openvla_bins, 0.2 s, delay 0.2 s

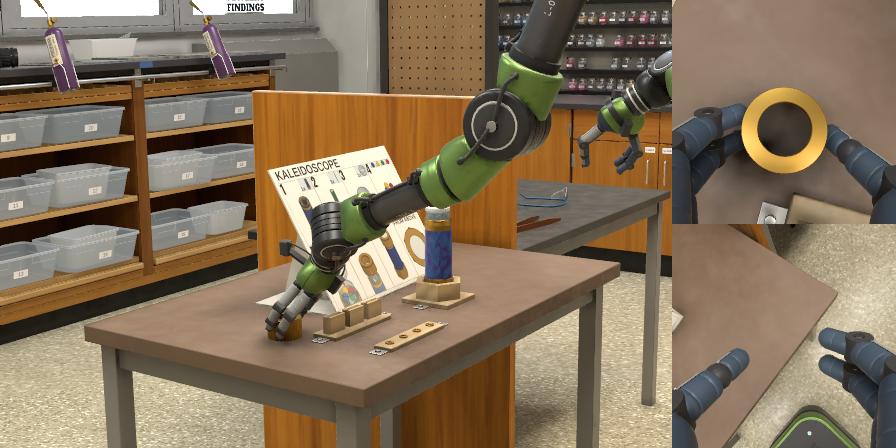R 541 -124 2162, -14 73 67, 99 8 11, 53, tips 0 -36 145, 12 34 146, -12 34 146. L -84 170 1853, -50 77 40, 43 -18 88, 55, tips 0 37 145, 12 -35 147, -12 -35 147. Base. Camera 540, -2 -98 -19

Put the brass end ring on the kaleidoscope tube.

128 128 128 128 128 128 108 128 128 128 128 128 128 128 128 128 127 118 126 128 128 128 75 128 127 128 128 130 127 128 130 128 128 128 128
